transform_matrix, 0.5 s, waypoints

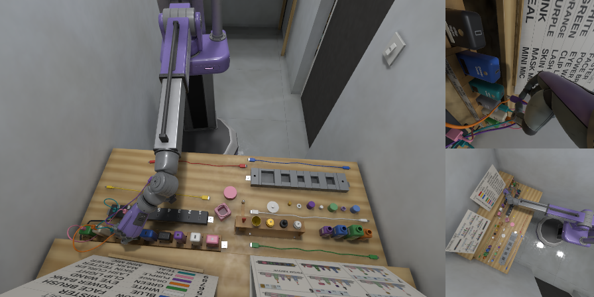R 869 -229 150, -14 -82 -56, 99 -13 -5, 0, tips 18 36 104, 19 59 105, 7 32 69, -8 29 64, -17 31 56. Base. Camera 1076 106 891, -55 3 -83, 9 100 -2
matrix: 0.036 0.990 -0.136 0.869 0.557 -0.133 -0.820 -0.229 -0.830 -0.046 -0.556 0.150; gripper: 0.000; thumb: 0.018 0.036 0.104; index: 0.019 0.059 0.105; middle: 0.007 0.032 0.069; ring: -0.008 0.029 0.064; little: -0.017 0.031 0.056
base: 0.000 0.000 0.000

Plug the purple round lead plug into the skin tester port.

matrix: 0.070 0.983 -0.170 0.869 0.557 -0.180 -0.811 -0.227 -0.827 -0.038 -0.560 0.144; thumb: 0.018 0.041 0.101; index: 0.020 0.053 0.101; middle: 0.007 0.032 0.070; ring: -0.009 0.029 0.062; little: -0.016 0.031 0.057
base: 0.000 0.001 0.000
